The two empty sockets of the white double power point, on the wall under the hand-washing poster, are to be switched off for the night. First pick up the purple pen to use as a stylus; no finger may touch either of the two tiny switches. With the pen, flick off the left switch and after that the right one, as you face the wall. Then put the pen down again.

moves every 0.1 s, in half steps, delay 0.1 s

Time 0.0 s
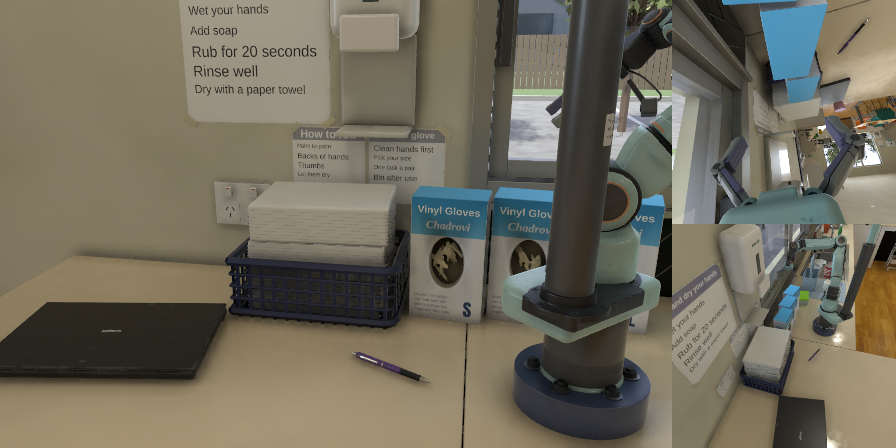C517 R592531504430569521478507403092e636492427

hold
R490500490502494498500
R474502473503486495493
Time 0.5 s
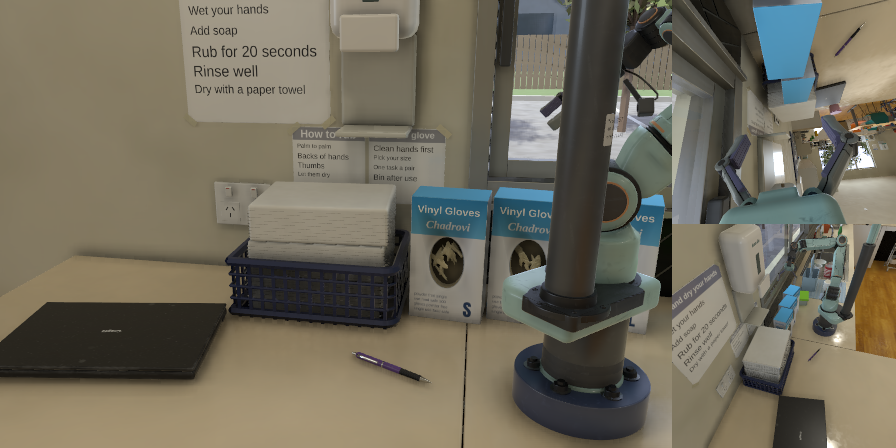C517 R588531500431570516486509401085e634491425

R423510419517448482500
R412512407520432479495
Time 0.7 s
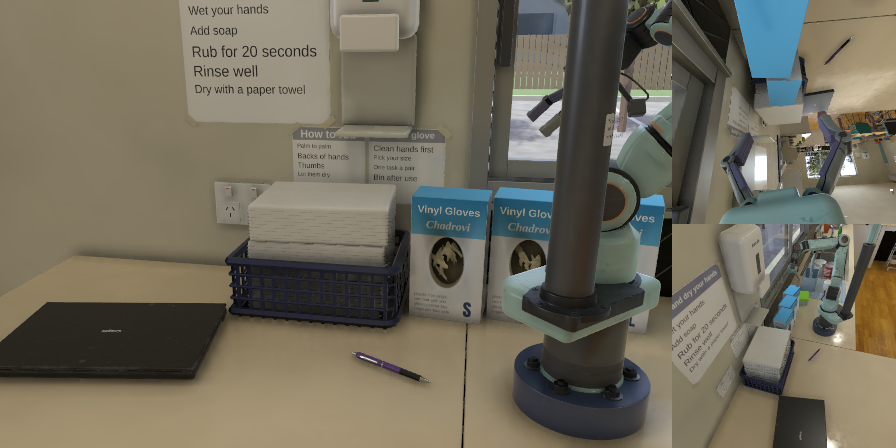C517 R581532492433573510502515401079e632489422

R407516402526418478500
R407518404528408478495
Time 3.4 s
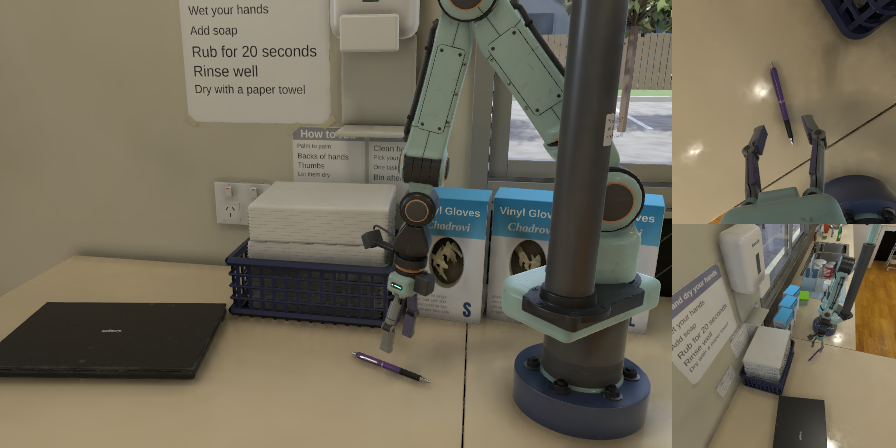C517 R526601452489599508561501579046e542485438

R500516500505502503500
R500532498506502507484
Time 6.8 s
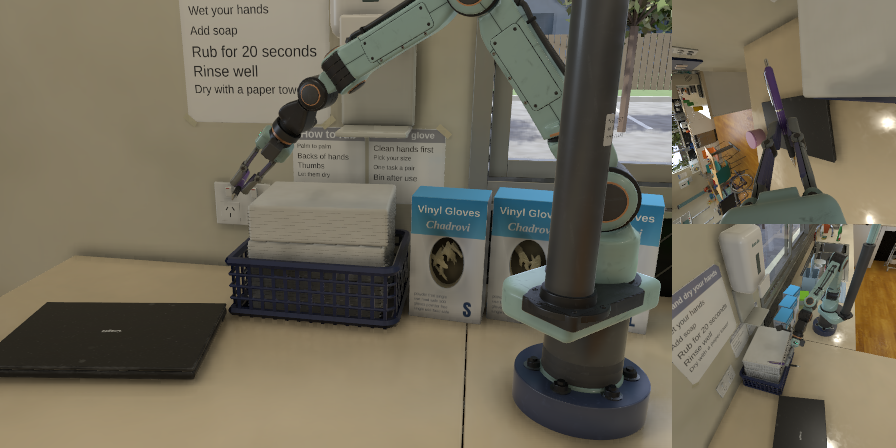C517 R464553497437570533574567500009e545484447

R417510627489530533500
R422514620490526529500
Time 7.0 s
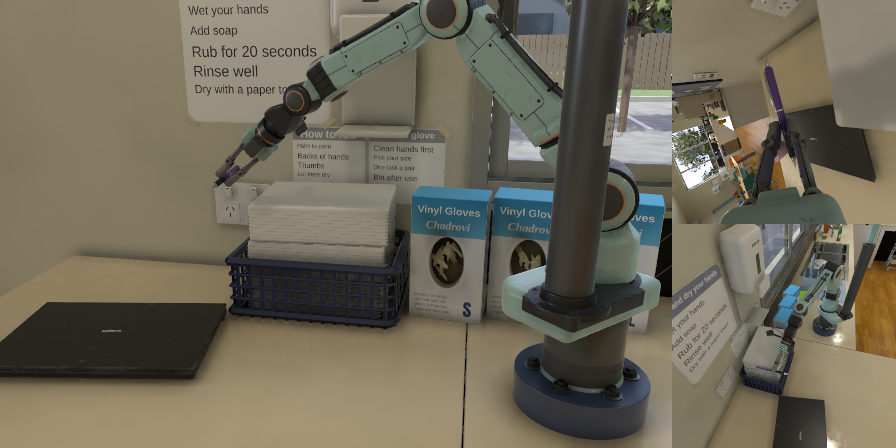C517 R454553512432562539563577487009e536495457

R432514609493520522500
R447514585495512515500
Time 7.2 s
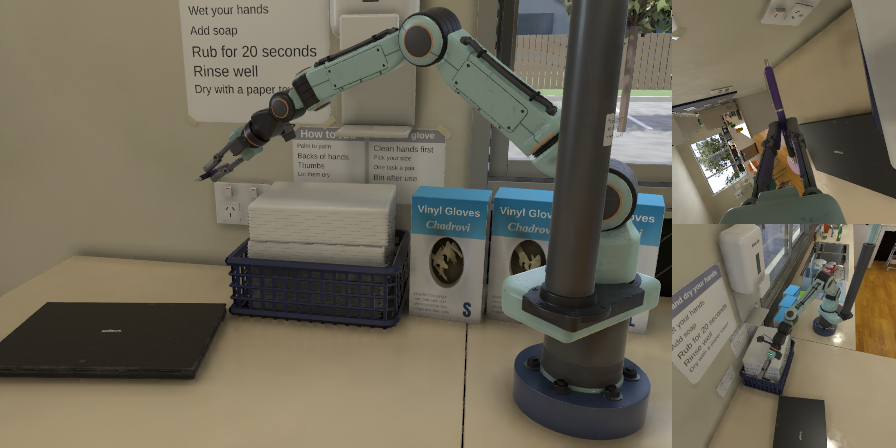C517 R447554523430558542554581479009e532505465

R463510557498506509500
R480508529
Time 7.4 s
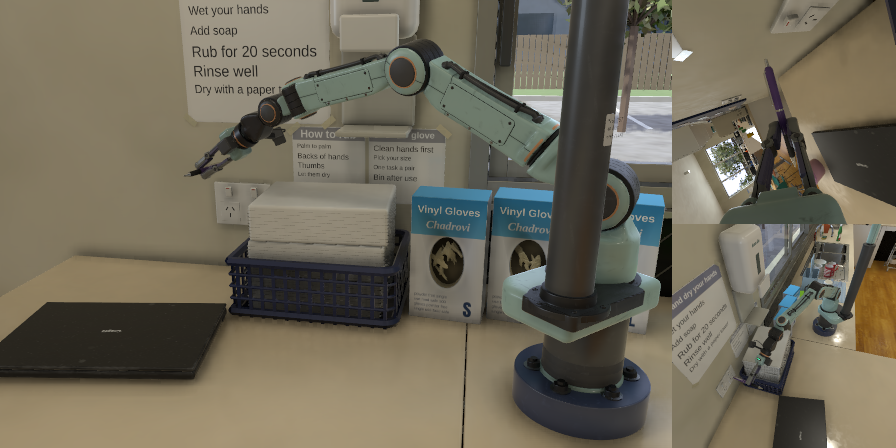C517 R442555531429555544550583476009e530513469

hold
hold
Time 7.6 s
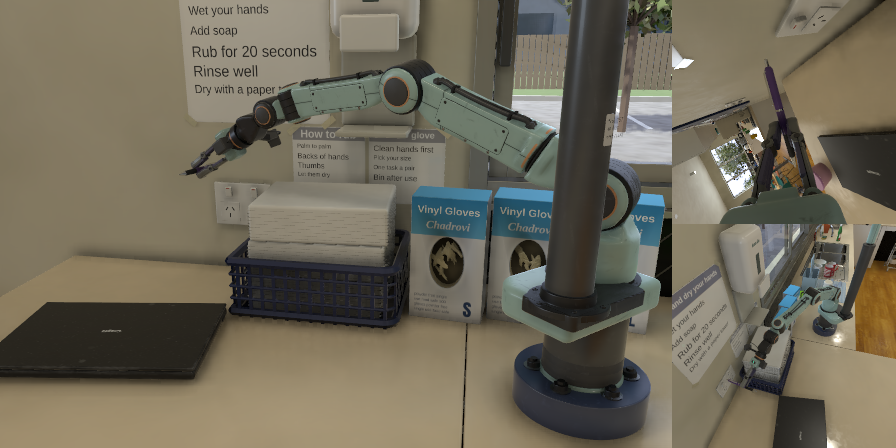C517 R441555533429555544549584476009e529515470

R500500502
hold
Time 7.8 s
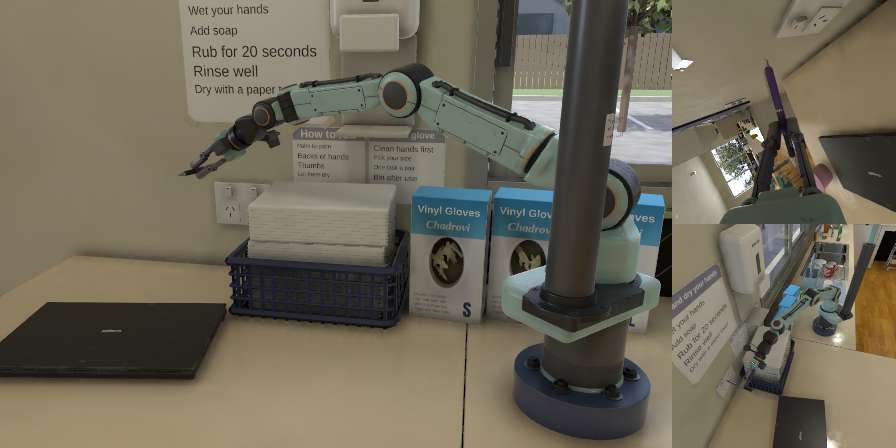C517 R441555533429555544549584476009e529516471

hold
hold
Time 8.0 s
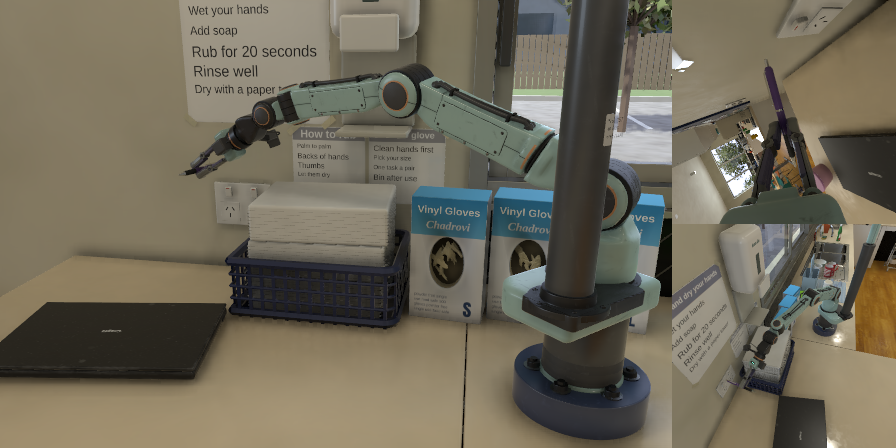C517 R441555534429555544549584476009e529516471

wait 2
R498518500502500498500
R498538500503500495500
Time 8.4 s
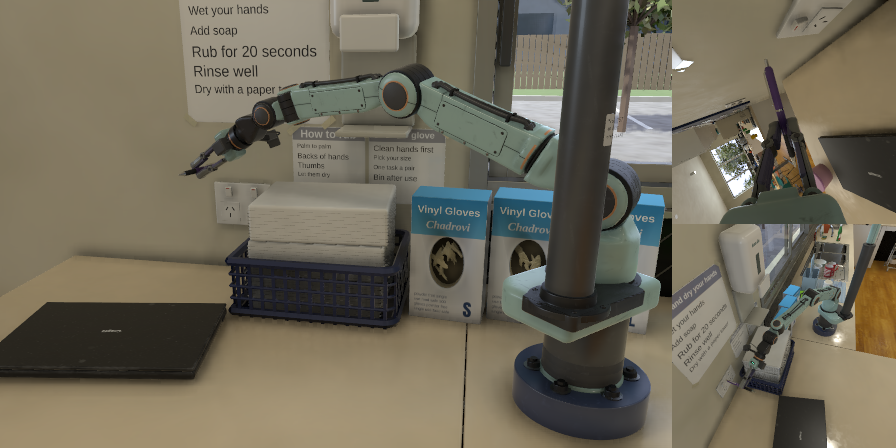C517 R441556534429555544549584476009e529516471

R498560502505500493500
R499568506506500490500
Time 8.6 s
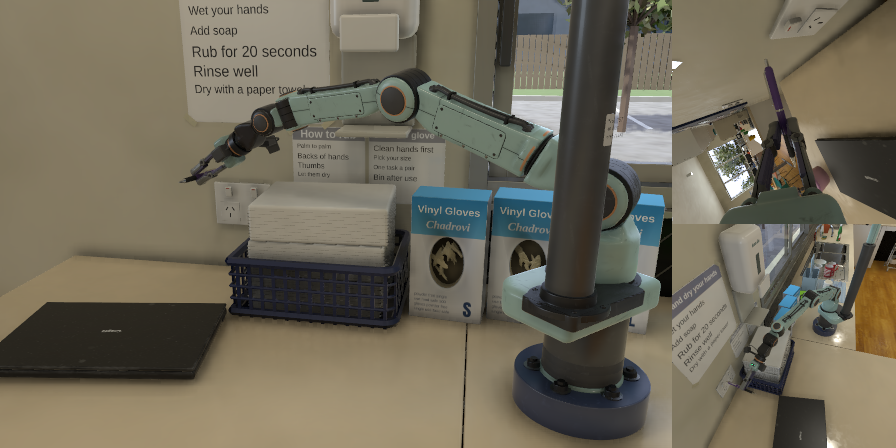C517 R440561534430556545551583477009e528519471

R503562514506500490500
R507544521505502493500
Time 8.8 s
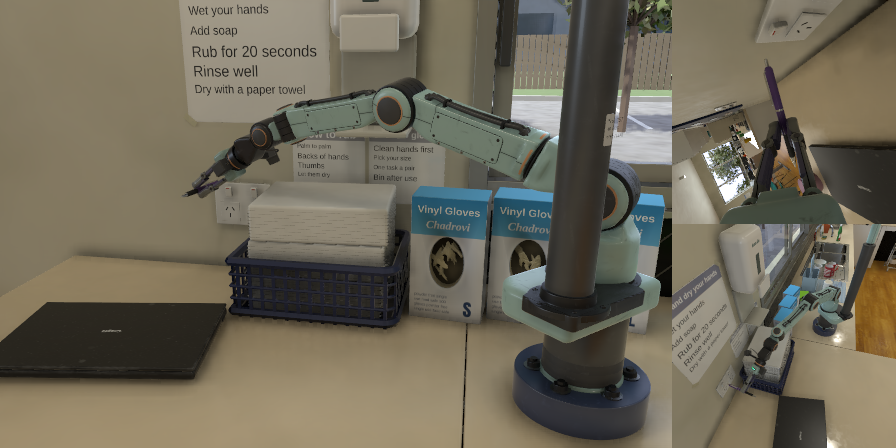C517 R441567535432557546554582479009e527521471

R510524526
R510510528
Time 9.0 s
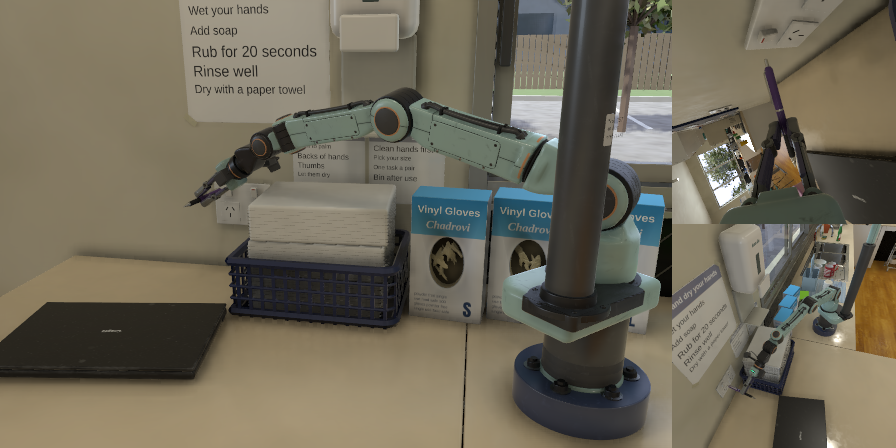C517 R441570537433558547555581479009e527524472

R510502528
R510500526
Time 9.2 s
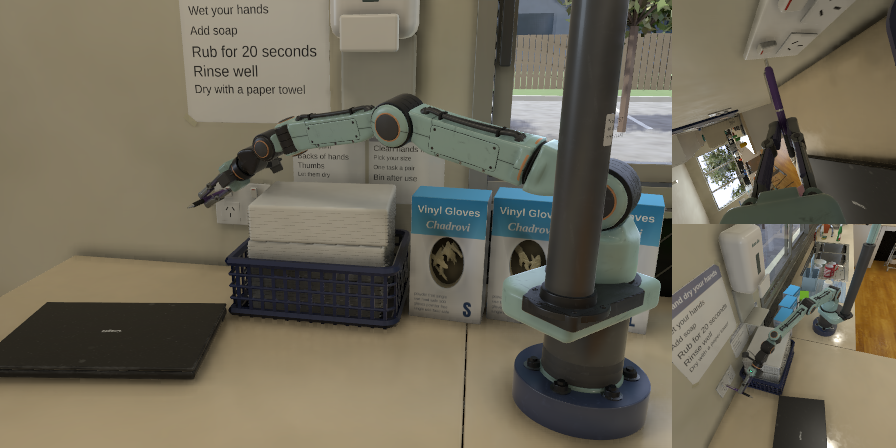C517 R442571540434558548555581479009e527527474

R506500519
R505500511
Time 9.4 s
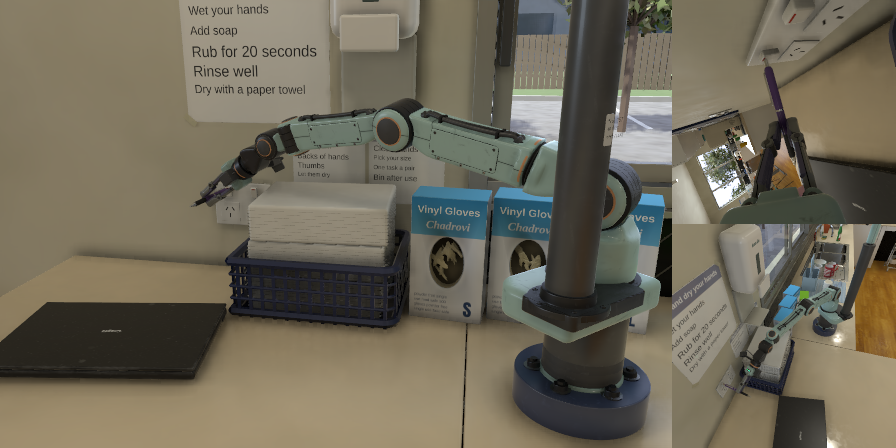C517 R443571541433558547555581479009e528529476

R498500490500502498500
R498500472496504493500
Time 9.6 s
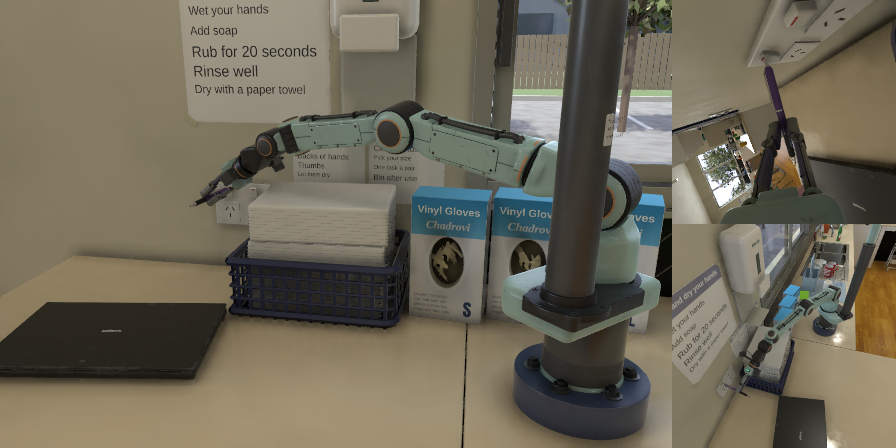C517 R443571541434558547555581479009e528529476

R509498459491510479500
R531496463485518468500
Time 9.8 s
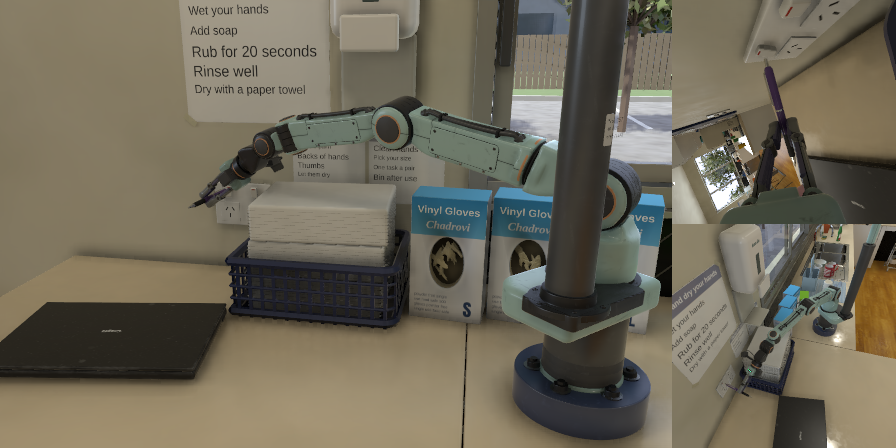C517 R443571537438562547559577476009e527526473

R542496475484520467500
R540498485488518474500
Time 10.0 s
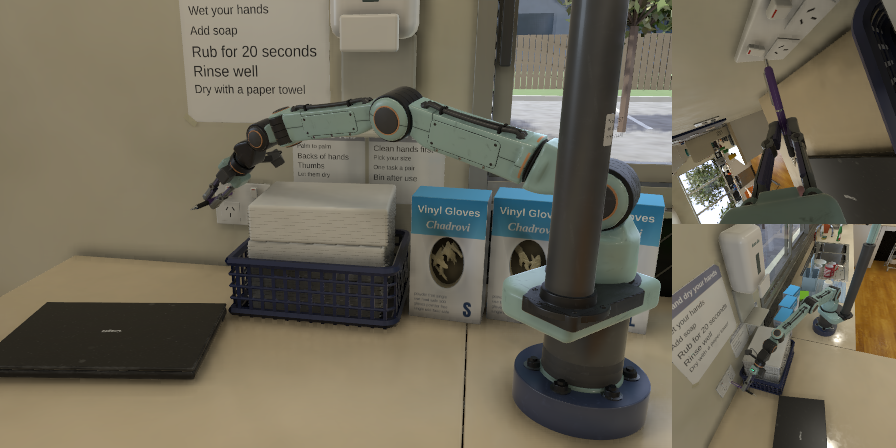C517 R447570535448571548565569468009e526523470

R525500494495510485500
R512500499498504492500
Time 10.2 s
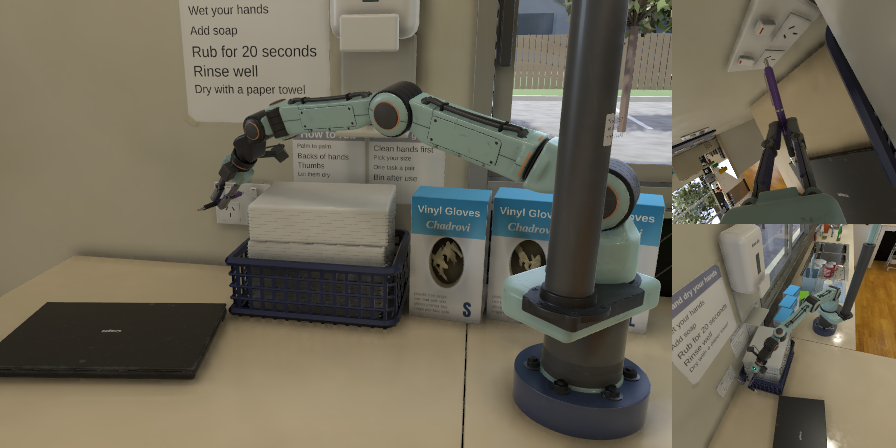C517 R449571534454575548567564464009e526522470

R504500499
hold
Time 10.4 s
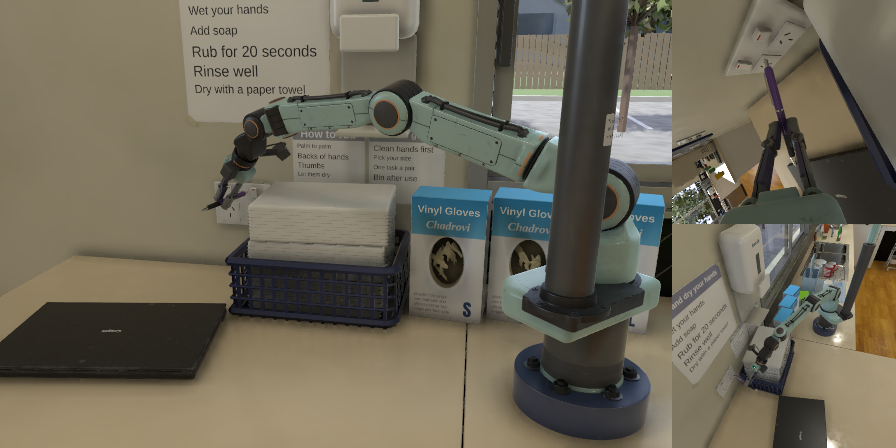C517 R450571534456576548568563463009e526522469

hold
hold
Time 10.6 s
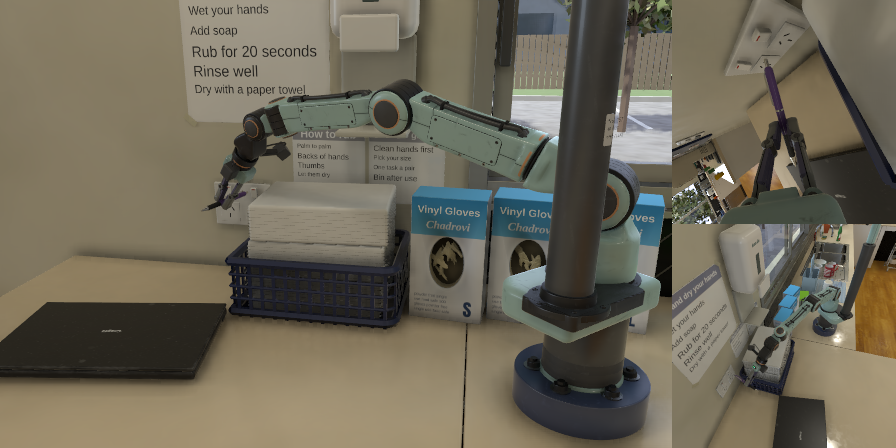C517 R450570534456576548569563463009e526521469

R506500517
R513500532
R518500537498502500500
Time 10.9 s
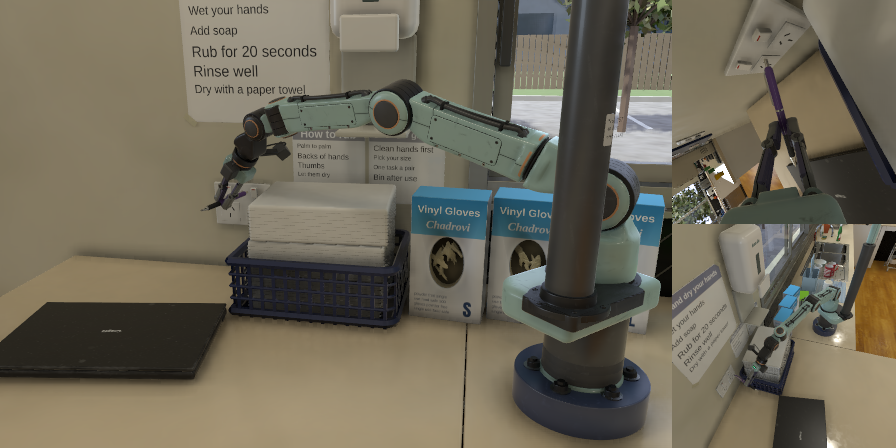C517 R451570535456576548569563463009e526522470

R517500531
R511500520
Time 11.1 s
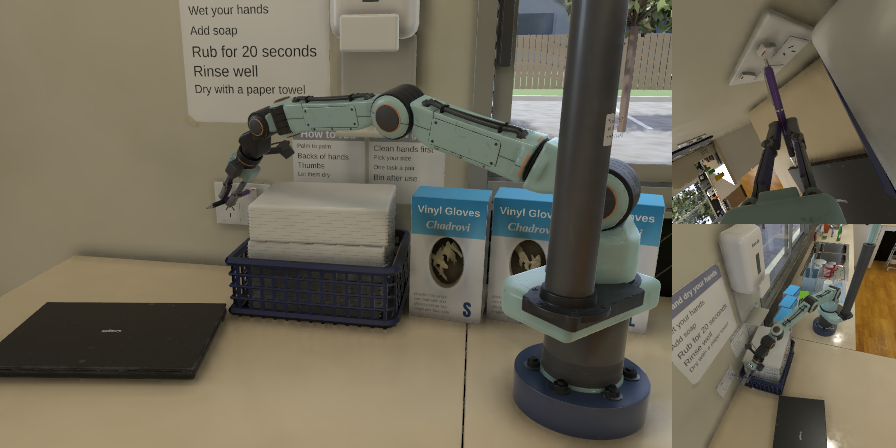C517 R452570538456576548568563463009e527523472

R506500511
R496502493502500500500
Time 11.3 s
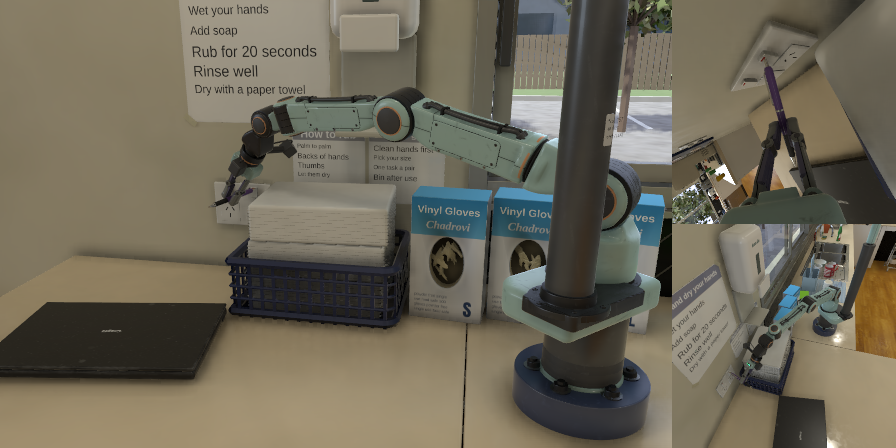C517 R453570540456576547568563462009e528524473

R489500478
R477492460
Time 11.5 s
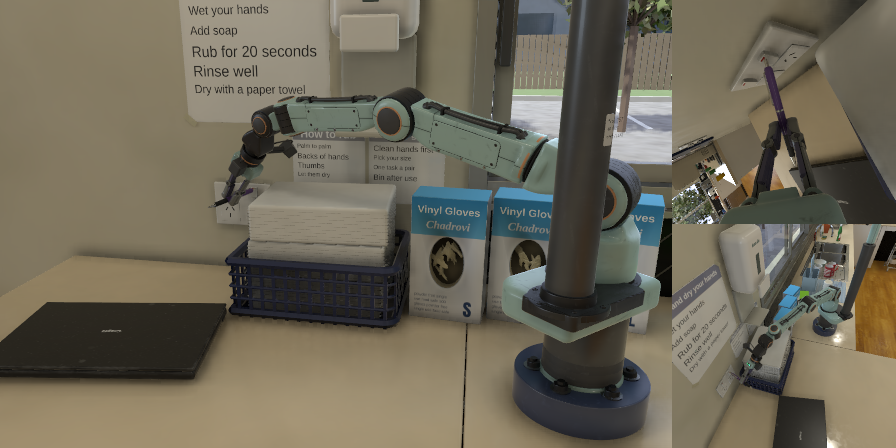C517 R453570540456576548568563462009e527524473

R474480455
R476476458
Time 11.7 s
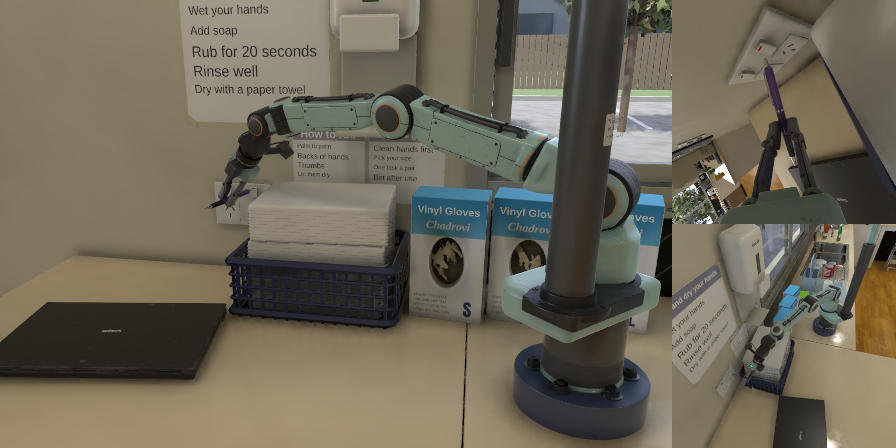C517 R450570535456576548568563463009e526522470

R483474469
R490484484
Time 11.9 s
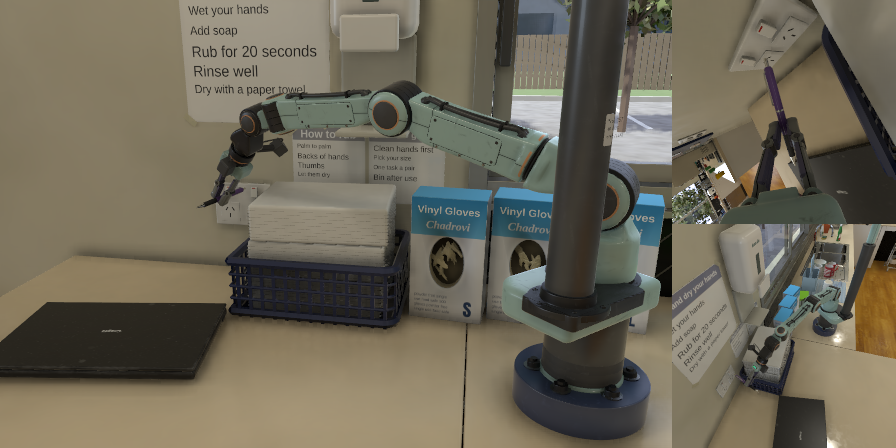C517 R448567531456576548568563463009e525521468

hold
hold
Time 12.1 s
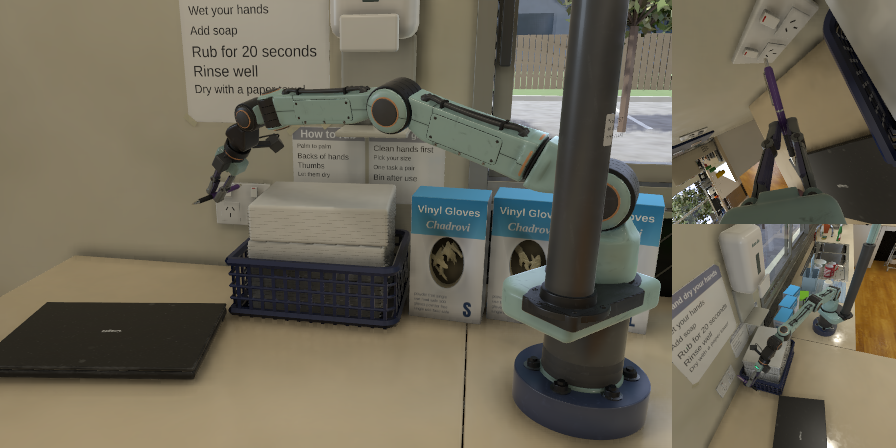C517 R448566530456576548568563463009e525520467

R500500500
hold
R501498487
